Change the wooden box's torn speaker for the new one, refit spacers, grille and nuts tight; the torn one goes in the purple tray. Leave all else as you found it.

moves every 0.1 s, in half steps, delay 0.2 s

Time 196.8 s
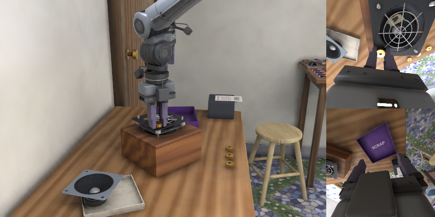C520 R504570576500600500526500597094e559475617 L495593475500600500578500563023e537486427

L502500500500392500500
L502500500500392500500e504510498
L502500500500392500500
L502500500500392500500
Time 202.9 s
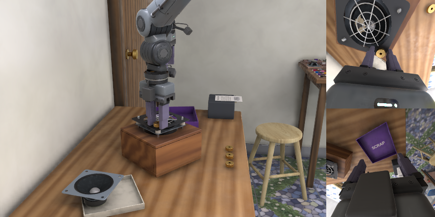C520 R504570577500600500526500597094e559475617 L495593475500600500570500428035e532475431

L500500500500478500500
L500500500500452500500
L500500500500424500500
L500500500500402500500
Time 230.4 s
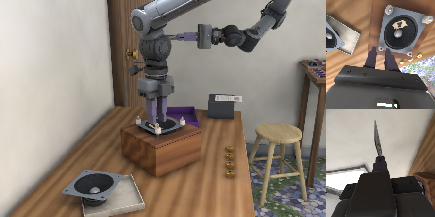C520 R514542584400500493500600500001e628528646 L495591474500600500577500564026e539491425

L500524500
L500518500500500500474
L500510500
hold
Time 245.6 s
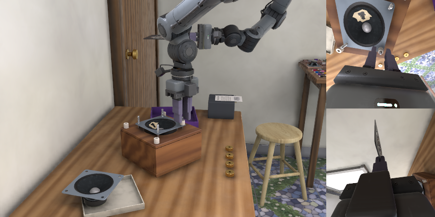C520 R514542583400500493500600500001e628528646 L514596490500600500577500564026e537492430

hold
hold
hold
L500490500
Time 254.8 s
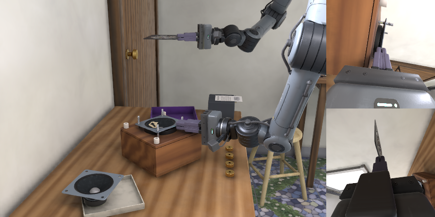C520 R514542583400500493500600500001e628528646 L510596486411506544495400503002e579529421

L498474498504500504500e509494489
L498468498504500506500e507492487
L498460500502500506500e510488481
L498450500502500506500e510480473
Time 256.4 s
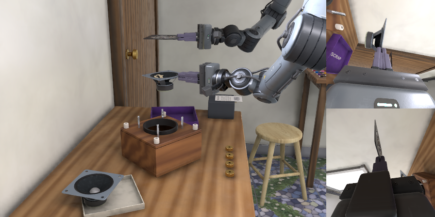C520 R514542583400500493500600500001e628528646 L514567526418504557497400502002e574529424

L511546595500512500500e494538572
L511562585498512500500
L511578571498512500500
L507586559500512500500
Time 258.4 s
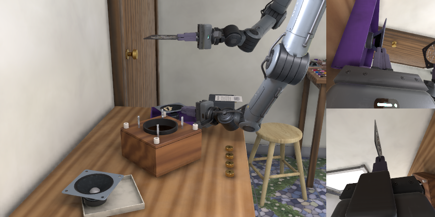C520 R514542583400500493500600500001e628528646 L519612562429507570495400506002e583547470

L498502500
L498502500
hold
L500500500
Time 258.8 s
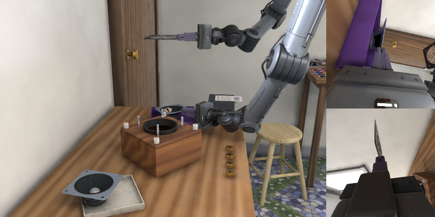C520 R514542583400500493500600500001e628528646 L519613562429507570495400505002e584547471

hold
hold
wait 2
L500502498494500496500
L502506496491500491500
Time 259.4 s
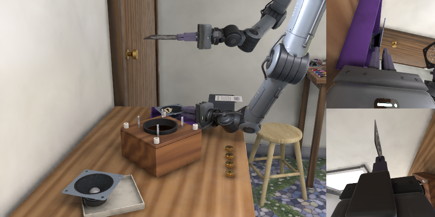C520 R514542583400500493500600500001e628528646 L519613562429507570495400505012e584547471

L505506492489500487500e475492462
L509506493489502487500
L511502487492502493500
L517498481496500498500
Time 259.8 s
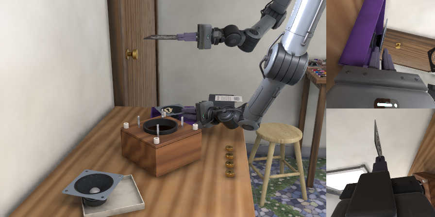C520 R514542583400500493500600500001e628528646 L520614561430518569487402513012e580546464

L524496480
L522488480
L517462481
L512434481
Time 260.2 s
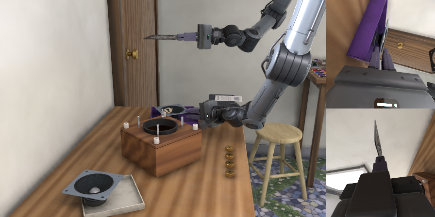C520 R514542584400500493500600500001e628528646 L524612557430520569486402515012e580545457

L499422466500498500500
L484422447500496500500
L472432426502490502500
L465446413502484502500e491464433
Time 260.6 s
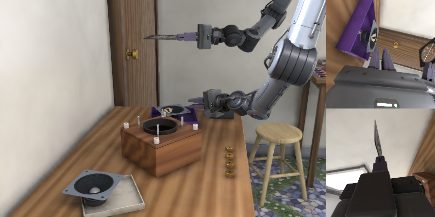C520 R514542584400500493500600500001e628528646 L524597549429521568485402515012e576539441

L463458407500480502500
L457464404500476502500
L458474400502474502500
L458478398502474502500
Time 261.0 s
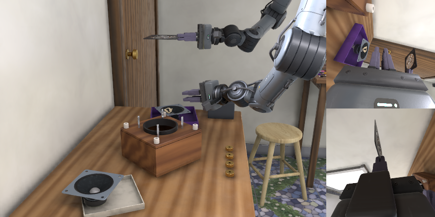C520 R514542583400500493500600500001e628528646 L516586528420520556484402512012e576532427

L458484398500476502500e505474462
L458488398500476502500e502476468
L458494396502474502500e506480472
L460498397502474502500e508482477
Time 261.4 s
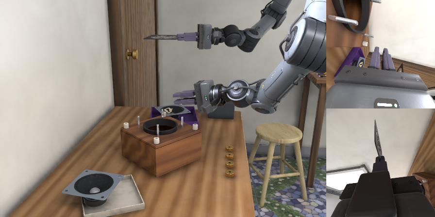C520 R514542583400500493500600500001e628528646 L506582505410519540484402509012e578526418

L458502396500474502500e506484480
L458506396500474502500e505488484
L460510397500476504500e505492488
L460516397500476504500e504496494
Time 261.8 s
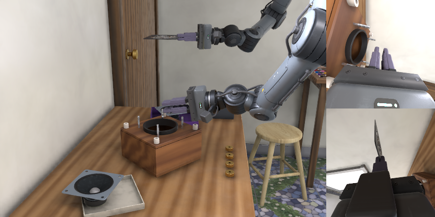C520 R514542583400500493500600500001e628528646 L497583482404517522484401505012e579523414

L460522399502474502500e504502502
L462528401502474502500e503510508
L465536403500476504500e503518514
L467542405500476502500e502522522
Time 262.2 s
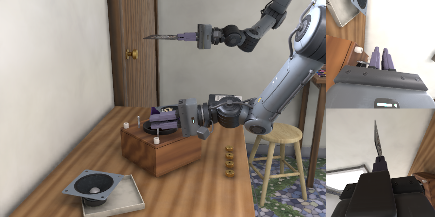C520 R514542583400500493500600500001e628528646 L488587459401514504486401501012e580523413

L467548411502480502500e502526528
L468556423500486502500e499530536
L474554448e495532542
L478550472
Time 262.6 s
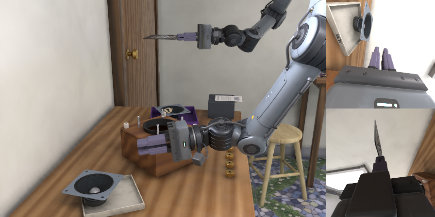C520 R514542583400500493500600500001e628528646 L481598439401512489488401499012e580529420

L481542488
L486532497
L494518500
hold
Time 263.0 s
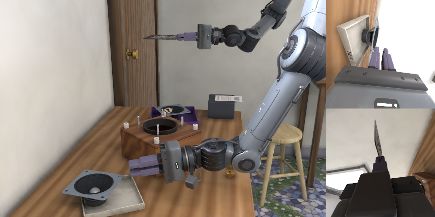C520 R514542584400500493500600500001e628528646 L477607435401512489488401499012e579535430

hold
hold
L496510498500500504500
L494518498499500508500
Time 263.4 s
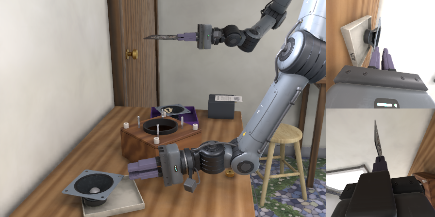C520 R514542583400500493500600500001e628528646 L477608435401512489488401499012e579535431

L494514504499500508500
L496510502500500506500
L496508500
L488504501498500502500e494512554
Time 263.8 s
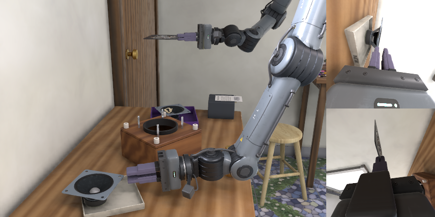C520 R514542584400500493500600500001e628528646 L475611435401507489494400500012e577541445

L486506499498500504500e491512562
L504514500502500504500e490508553
L502512496e485500535
L488504493e481494519
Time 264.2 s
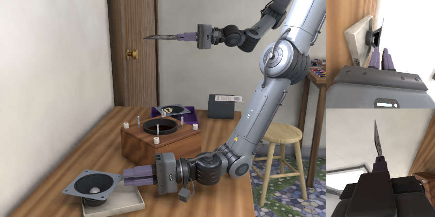C520 R514542584400500493500600500001e628528646 L474613435401504489496400500012e576543457

L478498496
L478500498500498500500
L482502497
L482500497
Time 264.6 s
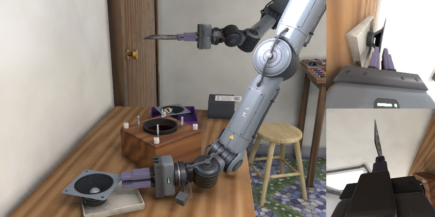C520 R514542583400500493500600500001e628528646 L471614434401504489496400500012e572542459

hold
hold
hold
L500500500500500500488
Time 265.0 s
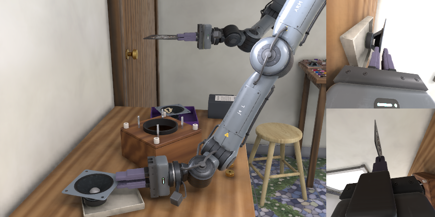C520 R514542583400500493500600500001e628528646 L469614434401504488496400500012e570541459

Le506502494
hold
hold
hold
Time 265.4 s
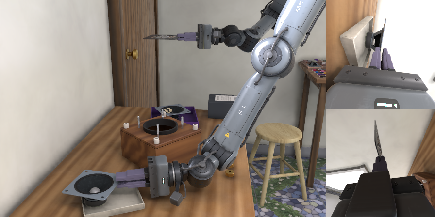C520 R514542583400500493500600500001e628528646 L469614434401504489496400500002e571542459

L500502500
hold
hold
hold
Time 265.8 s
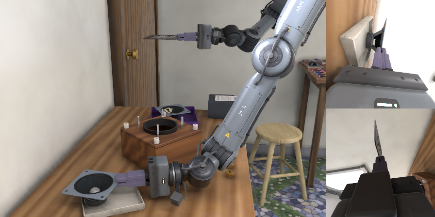C520 R514542584400500493500600500001e628528646 L469614434401503489497400500002e571542459

hold
L500504500
hold
L500504500
hold
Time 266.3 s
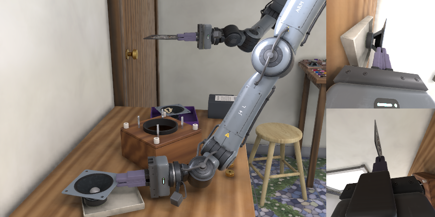C520 R514542583400500493500600500001e628528646 L469614434401503489497400500002e570541459

hold
L498494496498500498500e522508480
L498484498500500498500e543512459
L502472498e553508442
L502458500e551502434
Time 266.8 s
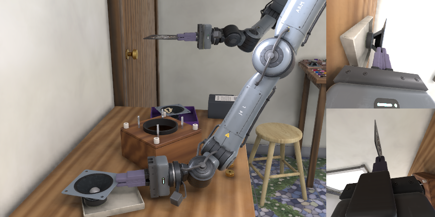C520 R514542584400500493500600500001e628528646 L468613434401504488496400500002e575543455

L500440502e551492418
L502422506500502504500
L509408515500506504500
L516400527500512506500
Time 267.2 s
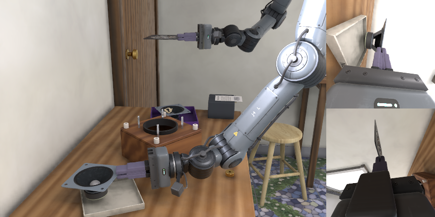C520 R514542584400500493500600500001e628528646 L469604434401505488495400500002e587541436

L521400536502518506500
L527402544502524506500
L536412553502526506500
L543426564502526506500
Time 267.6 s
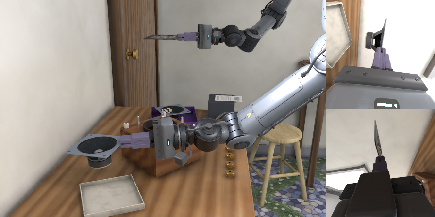C520 R514542584400500493500600500001e628528646 L474583440400505498495400500002e596529415

L552446576502526506500
L560464583500526506500
L564480585502526504500
L564492585502526504500
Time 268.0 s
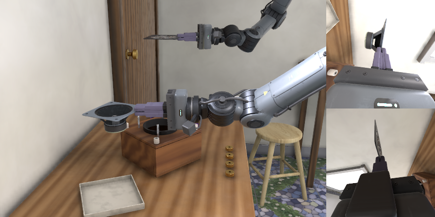C520 R514542583400500493500600500001e628528646 L485570455402503518497400500002e599520405

L566502585502524506500
L566508583502524506500
L560516577502520504500e507516513
L553522568500512502500
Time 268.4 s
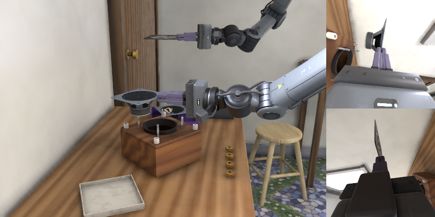C520 R514542583400500493500600500001e628528646 L500569474407502536498400500002e603520405

L535526545500506502500
L514524521
L502512504
L498502500
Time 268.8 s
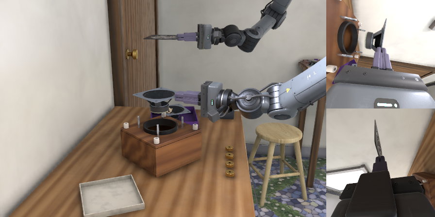C520 R514542584400500493500600500001e628528646 L510575486410501544499400501002e604524409

L500498500502500504500
L500498500
hold
hold
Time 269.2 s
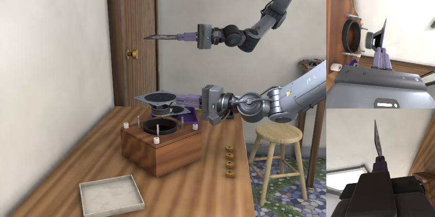C520 R514542583400500493500600500001e628528646 L510576486410500544500400500002e605525410

hold
L498496500
hold
L498496498
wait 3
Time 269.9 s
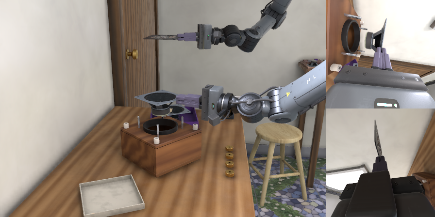C520 R514542584400500493500600500001e628528646 L510576486410500544500400500002e605525409

L498506502
L496518504502502504500
L498528504
L500536502
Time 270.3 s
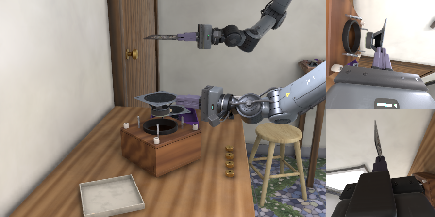C520 R514542583400500493500600500001e628528646 L510578486411500545501400500002e605526411

L500538500
L498536500
L498530500
L500524500
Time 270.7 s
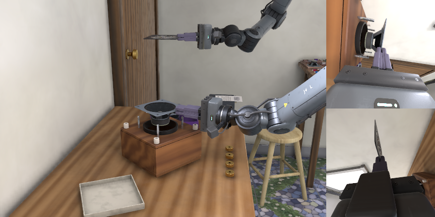C520 R514542583400500493500600500001e628528646 L510586487411499545501400500002e605531416

hold
L500502500
L498498500
hold
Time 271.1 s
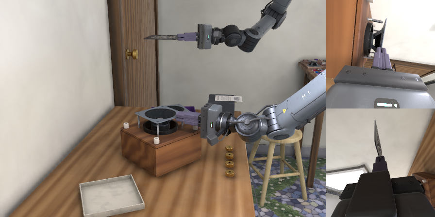C520 R514542583400500493500600500001e628528646 L510590487411500545501400500002e606533418

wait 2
L498500498
L498502498
L500504500
L500506502
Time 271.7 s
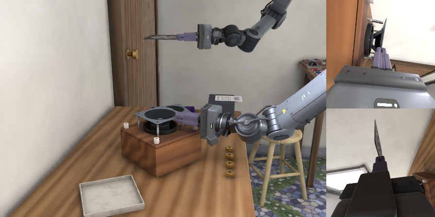C520 R514542583400500493500600500001e628528646 L510590486411500545501400500002e605533418

L500508500
L498506500
L498504500
hold
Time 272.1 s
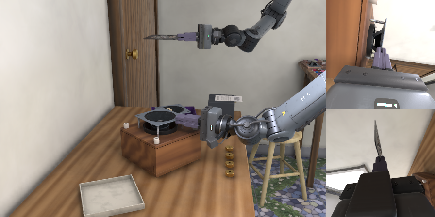C520 R514542583400500493500600500001e628528646 L510592486411499545501400500002e606534420

L500498500
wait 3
L498504500
L498512500
L500514500500498500500
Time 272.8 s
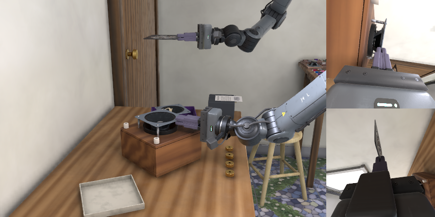C520 R514542583400500493500600500001e628528646 L510593486411499545501400500002e605534420

L500514500
L500512500498500498500
L498510500496500494510
L498504500498500496507
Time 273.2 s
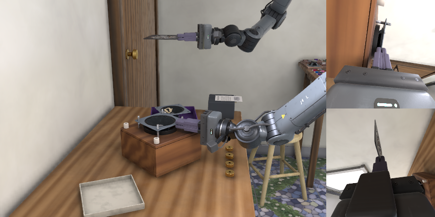C520 R514542584400500493500600500001e628528646 L510596486410501544499400501002e606536422

L498500500500500498500
hold
L500500500
L500498502500500500500
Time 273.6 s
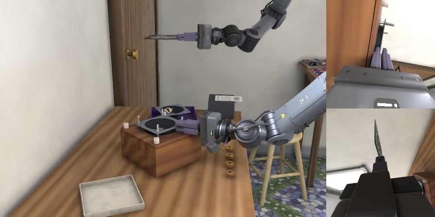C520 R514542583400500493500600500001e628528646 L510597486411505545496400502008e605535421

hold
hold
hold
L500500500498500496500
L502502498495500492500
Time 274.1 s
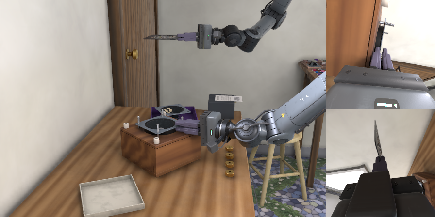C520 R514542583400500493500600500001e628528646 L510597486411505544496400502008e605535421

L502504496495500488500
L506504496495500488500
L512502495
L519500491
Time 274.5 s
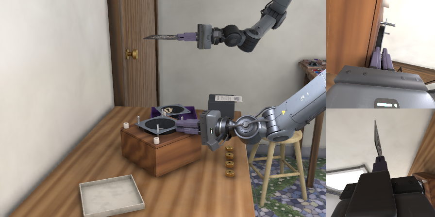C520 R514542583400500493500600500001e628528646 L510598486411513544488401505008e605532417

L521500490
L521496488
L519476489498500498500
L514454497496502494518
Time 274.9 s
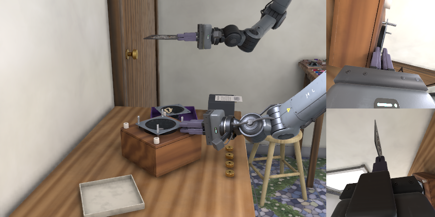C520 R514542583400500493500600500001e628528646 L514598484411515544487401506008e607530415

L510448525497510492500
L509454559497520490500
L507474589497526490500
L504494605497532492500
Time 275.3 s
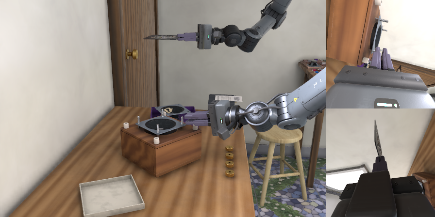C520 R514542583400500493500600500001e628528646 L517589487415520548482402510008e604522407

L507500611494536494500
L514500609492540493500e446508518
L522500608490544493500e440504517
L528500602486546495500
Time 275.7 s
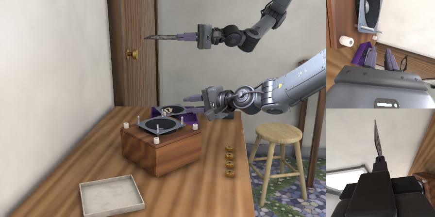C520 R514542584400500493500600500001e628528646 L519587510431527567480404518026e595524410

L537500593482548499500
L542502579480548500500
L543504562476548502500
L543506545474548504500
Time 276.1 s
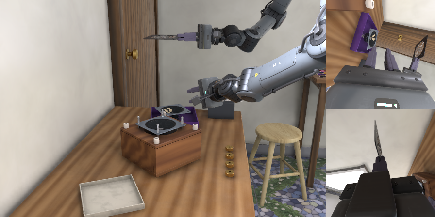C520 R514542584400500493500600500001e628528646 L526587532458538582487407535026e582525414

L538510525471546506500
L535512509469544506500
L531514490467542508500
L522514478467542509500
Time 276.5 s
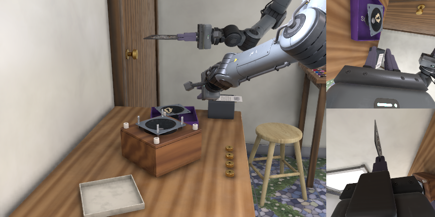C520 R514542584400500493500600500001e628528646 L535588541486554583507417555026e570522418

L515514465465540511500
L508514454463538513500
L498510442463536513500
L489506429463534513500
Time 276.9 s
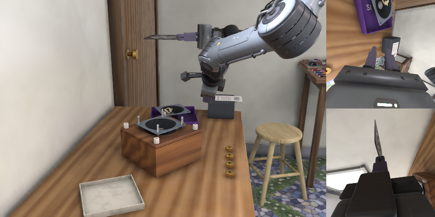C520 R514542583400500493500600500001e628528646 L540591535504574567532435569026e560517421

L478502418461532513500
L471496411459530515500
L465488407459530515500
L459482403459528515500
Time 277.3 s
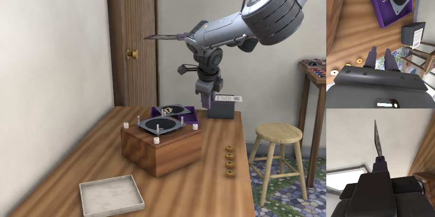C520 R514542583400500493500600500001e628528646 L537592518509591541556461573026e553509422

L455476402461524515500e466452503
L457476408463520513500e462442503
L465500431473514508500e471458508
L479528460484508505500e485488513
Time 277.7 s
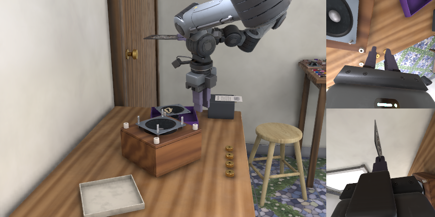C520 R514542584400500493500600500001e628528646 L528588497503599511574490567026e545499422

L491538483
L498534498
L500520500
hold
